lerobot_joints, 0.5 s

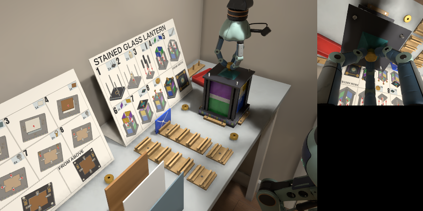R joints 9 -3 123 2 50 -81, 331 -52 982, 0 0 -100, 32 95 0, 17, tips 0 -15 146, 15 10 146, -15 9 146. Torso joints 216. Base. Camera 158 774 1396, 39 -71 -58, -89 -46 -3
{"j1.pos": 8.7, "j2.pos": -3.2, "j3.pos": 123.4, "j4.pos": 1.6, "j5.pos": 49.8, "j6.pos": -80.9, "grip.pos": 12, "thumb_x.pos": 0.0, "thumb_y.pos": -14.7, "thumb_z.pos": 146.1, "index_x.pos": 15.0, "index_y.pos": 9.6, "index_z.pos": 146.2, "middle_x.pos": -14.6, "middle_y.pos": 8.8, "middle_z.pos": 146.0, "t1.pos": 216.1, "forward.pos": 0.0, "left.pos": 0.0, "turn_left.pos": 0.0}

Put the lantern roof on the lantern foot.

{"j1.pos": 8.7, "j2.pos": -3.1, "j3.pos": 123.5, "j4.pos": 1.6, "j5.pos": 49.6, "j6.pos": -80.8, "grip.pos": 27, "thumb_x.pos": 0.0, "thumb_y.pos": -27.3, "thumb_z.pos": 146.3, "index_x.pos": 24.4, "index_y.pos": 14.2, "index_z.pos": 146.4, "middle_x.pos": -24.4, "middle_y.pos": 14.2, "middle_z.pos": 146.3, "t1.pos": 216.0, "forward.pos": 0.0, "left.pos": 0.1, "turn_left.pos": 0.0}
